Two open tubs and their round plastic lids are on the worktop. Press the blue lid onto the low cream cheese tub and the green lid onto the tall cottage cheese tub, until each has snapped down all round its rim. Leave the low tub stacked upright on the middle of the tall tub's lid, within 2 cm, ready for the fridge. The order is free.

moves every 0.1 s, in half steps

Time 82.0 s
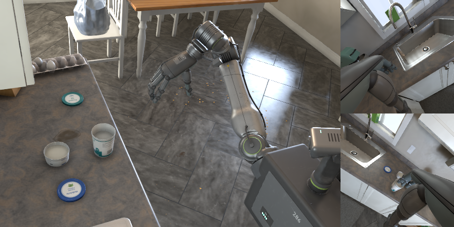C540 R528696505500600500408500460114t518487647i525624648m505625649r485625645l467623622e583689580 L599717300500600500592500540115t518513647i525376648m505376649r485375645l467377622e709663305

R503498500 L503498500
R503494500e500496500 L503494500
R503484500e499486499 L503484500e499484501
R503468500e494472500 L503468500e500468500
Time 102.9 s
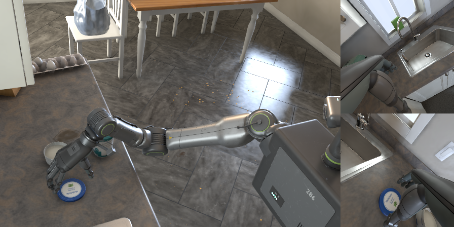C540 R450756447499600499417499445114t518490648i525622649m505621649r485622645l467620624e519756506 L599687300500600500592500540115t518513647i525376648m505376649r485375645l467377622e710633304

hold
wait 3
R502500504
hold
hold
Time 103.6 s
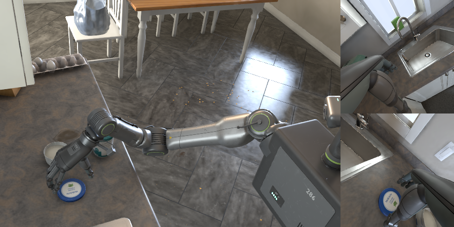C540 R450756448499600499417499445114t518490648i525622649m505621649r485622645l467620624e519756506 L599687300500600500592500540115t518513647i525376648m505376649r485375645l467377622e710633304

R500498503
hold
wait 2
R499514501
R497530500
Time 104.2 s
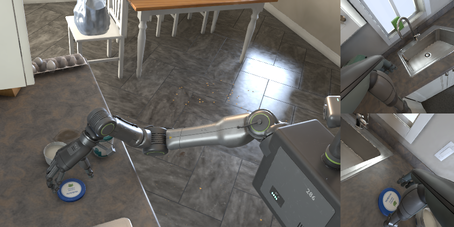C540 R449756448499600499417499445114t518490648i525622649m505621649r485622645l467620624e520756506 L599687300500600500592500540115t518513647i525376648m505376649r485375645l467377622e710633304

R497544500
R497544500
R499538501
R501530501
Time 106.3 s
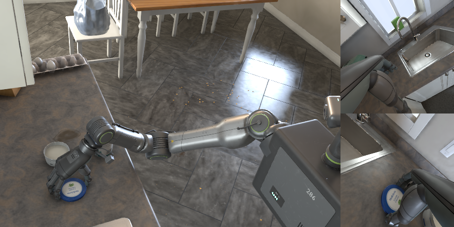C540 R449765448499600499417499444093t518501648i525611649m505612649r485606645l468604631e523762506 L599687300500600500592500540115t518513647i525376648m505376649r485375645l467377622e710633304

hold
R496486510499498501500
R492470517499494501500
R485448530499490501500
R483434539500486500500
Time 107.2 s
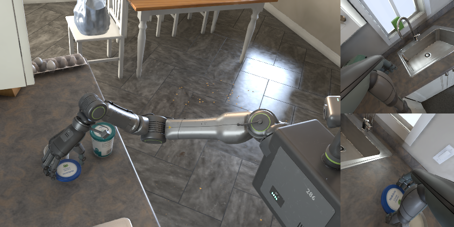C540 R442749459499600499426499433093t518501648i525612649m505612649r485606645l468604631e517746515 L599687300500600500592500540115t518513647i525376648m505376649r485375645l467377622e710633304

R449446595499478501500
R451458594500478500500
R456470585501482501500
R460480575501484501500
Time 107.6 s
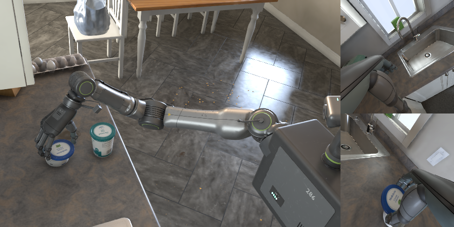C540 R433742475499600499435499424093t518501648i525612649m505612649r485606645l468604631e514733521 L599687300500600500592500540115t518513647i525376648m505376649r485375645l467377622e710633304

R469494559500486503500
R477504547500490500500
R487506529500494500500
R495504514501498501500
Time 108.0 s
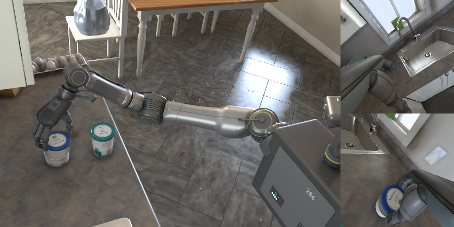C540 R429742484500600498440498420093t518501648i525612649m505612649r485606645l468604631e513728523 L599687300500600500592500540115t518513647i525376648m505376649r485375645l467377622e710633304

hold
hold
hold
hold
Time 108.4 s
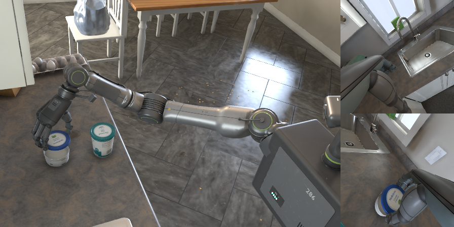C540 R428742484499600499440498420093t518501648i525612649m505612649r485606645l468604631e513728523 L599687300500600500592500540115t518513647i525376648m505376649r485375645l467377622e710633304

hold
R504498498
hold
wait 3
R503518503493500504500
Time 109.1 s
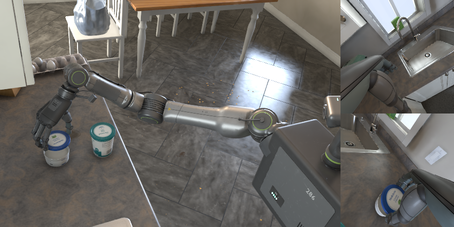C540 R428742484499600499440498420093t518501648i525612649m505612649r485606645l468604630e513728523 L599687300500600500592500540115t518513647i525376648m505376649r485375645l467377622e710633304

R504538504486500509500
R507552507482500513500
R507550510482500513500
R507540507486500509500
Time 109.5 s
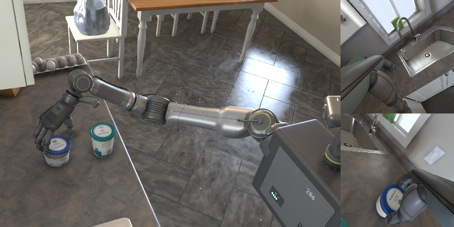C540 R429749484493599491441488420093t518501648i525612649m505612649r485606645l468604630e518735530 L599687300500600500592500540115t518513647i525376648m505376649r485375645l467377622e710633304

R506530503
R498516493
R492506485500500500500
R491504483507500496500
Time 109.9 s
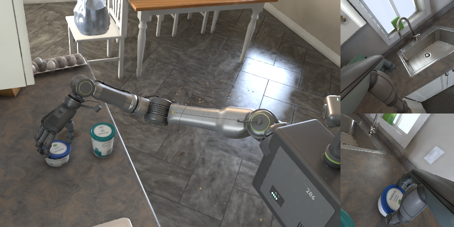C540 R428753484491599487441484421093t518501648i525612649m505612649r485606645l468604630e520738531 L599687300500600500592500540115t518513647i525376648m505376649r485375645l467377622e710633304

R494504486514500491500
R495508490518500487500
R498510493518500487500
hold
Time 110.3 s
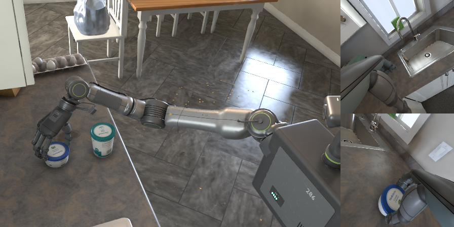C540 R427755482497600496441495420093t518501648i525612649m505612649r485606645l468604630e516736524 L599687300500600500592500540115t518513647i525376648m505376649r485375645l467377622e710633304

R501502499507500496500
hold
hold
hold
Rt501512501i500492501m499495501l500503499
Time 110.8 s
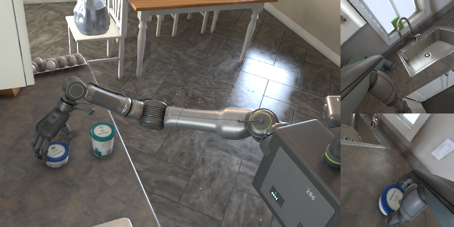C540 R427755482499600499441498420093t518501648i525612649m505612649r485606645l468604630e515735522 L599687300500600500592500540115t518513647i525376648m505376649r485375645l467377622e710633304

R501498501t500504500i500498500m500498500l500501500
Rt500499500i500501500m500501500
R501496501r500501500
R503490500i500501500m500501500r500502500l500501500
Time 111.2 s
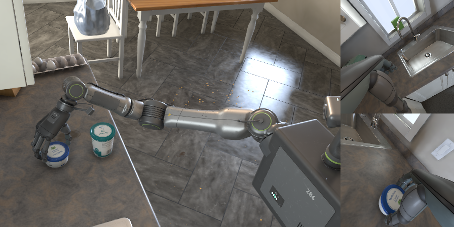C540 R427755482499600499441498420097t518499648i526613649m505614649r485606645l468605630e515735522 L599687300500600500592500540115t518513647i525376648m505376649r485375645l467377622e710633304

R503484500t500499500i500501500m500501500l500501500
R504474501t500497500i500503500m500503500r500504500l500503499
R507470507t500492500i500506500m500506500r500509500l499509497
R521470522t500491500i499505501m500508500r500512500l499513494
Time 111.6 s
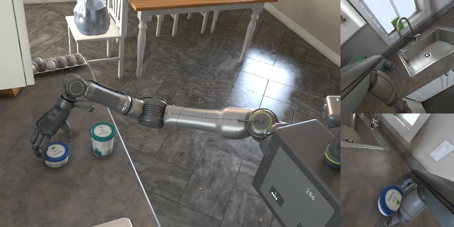C540 R427752482499600499441498420107t518493648i526618649m505618649r485613645l467610628e514733522 L599687300500600500592500540115t518513647i525376648m505376649r485375645l467377622e710633304

R537476543t500494500i499504500m500505500r500511500l500510496
R550486561l500508496
R556498569i500501500l499506497
R546508557
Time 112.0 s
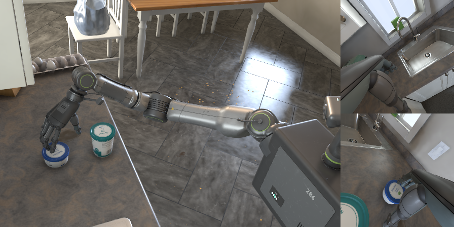C540 R435750492499600499440498420114t518490648i525622649m505622649r485622645l467620624e519734532 L599687300500600500592500540115t518513647i525376648m505376649r485375645l467377622e710633304

R532516539
R518520519
R510524510
R507524504
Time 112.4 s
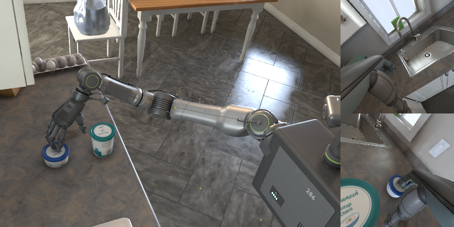C540 R438753495499600498441498420114t518490648i525621649m504622648r485622645l467621624e523736539 L599687300500600500591500540115t518513647i525376648m505376649r485375645l467377622e710633304

R507524504
R506528505
R504534507
R503536506m501497502
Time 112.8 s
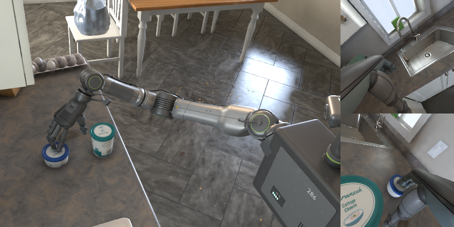C540 R438754496496600496440495420114t518490648i525622649m504624647r485622645l467621624e525738541 L600687300500600500592500540115t518513647i525376648m505376649r485375645l467377622e709633304

R503536506m501496503
hold
Ri500498500m502495504
Rm502494504
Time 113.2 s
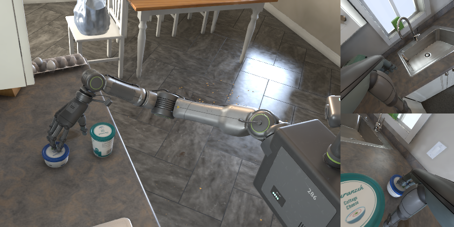C540 R438755496494600494441492420114t518490648i525622649m504625647r485622645l467621624e526739543 L600687300500600500592500540115t518513647i525376648m505376649r485375645l467377622e709633305

Rm502493504
Rm502493504
Rm502492504
R503518503
R503498503m502492504
R501482501i500501500m502491503
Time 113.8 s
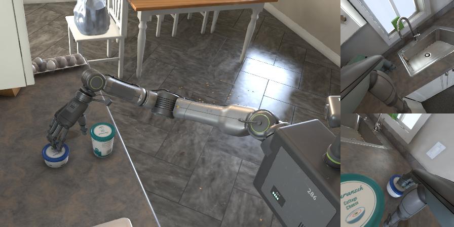C540 R438754496495600495440493420114t518490648i525621649m504624650r485622645l467621624e526738543 L599687300500600500591500540115t518513647i525376648m505376649r485375645l467377622e709633305

R501474499
R491470483m502491501
R473472461m500498500
R457480441m499504498
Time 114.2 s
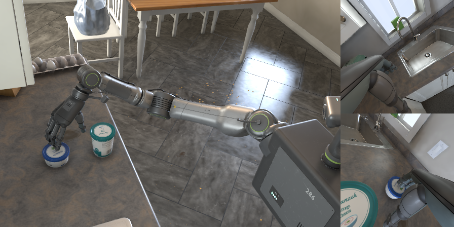C540 R437751495499600498440497420111t518490648i525622649m507615652r485622645l467621624e522735537 L599687300500600500591500540115t518513647i525376648m505376649r485375645l467377622e710633305

R447494428m498506497
R451504435m499505498
R466510454
R482516478
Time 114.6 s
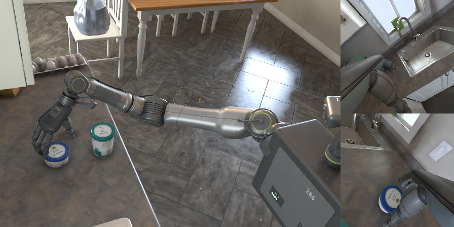C540 R428751484500600498441499420114t518490648i525622649m505621649r485622645l467621624e515732523 L599687300500600500592500540115t518513647i525376648m505376649r485375645l467377622e710633305

R494522492
R500524500
R503522500
R501514499
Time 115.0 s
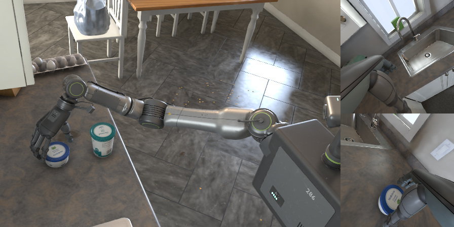C540 R427755483500600499441499420114t518490648i525622649m505621649r485622645l467621624e515734522 L599687300500600500592500540115t518513647i525376648m505376649r485375645l467377622e710633304

R501506499
hold
hold
hold
Rt500504500i500495500m500497500r500497500
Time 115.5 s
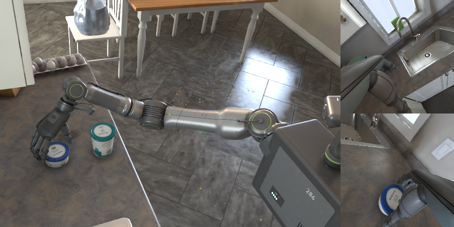C540 R427756482499600499441498420114t518490648i525622649m505621649r485622645l467621624e515735522 L599687300500600500592500540115t518513647i525376648m505376649r485375645l467377622e710633304

Rt500508500i500492500m500493500r500494500l500497501
Rt500510500i500490500m500490500r500491500l500495503
Rt500511500i500490500m500489500r500490500l500494503
Rt500505500i500498500m500490500r500489500l501495503
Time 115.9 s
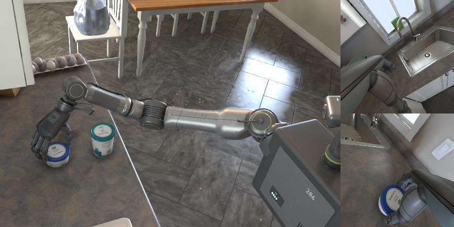C540 R427756482499600499441498420095t518499648i525611649m505611649r485611645l467615626e515735522 L599687300500600500592500540115t518513647i525376648m505376649r485375645l467377622e710633304

Rt500502500i500499500m499500500r500496500l501496502
Rt500511501i500495501m499500500r500497500l501494502
Rt500521501i500490501m500498500l500495502
Rt501526501i500487501m501494500
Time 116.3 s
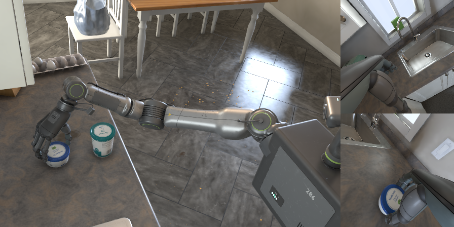C540 R427756482499600499441498420094t518501648i525612649m504612649r485607645l468609629e515735522 L599687300500600500592500540115t518513647i525376648m505376649r485375645l467377622e710633304

R503498500t501524501
Rt501523500i499486501m500492500r500499500
Ri499485501
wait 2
R509482503
R517462505
